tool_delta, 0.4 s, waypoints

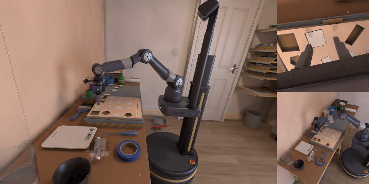R -251 377 811, 0 100 0, -20 0 98, 51. Base. Camera 484, 2 34 94, 100 -7 0

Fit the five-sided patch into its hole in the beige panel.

R453655494500500487503 B500500500
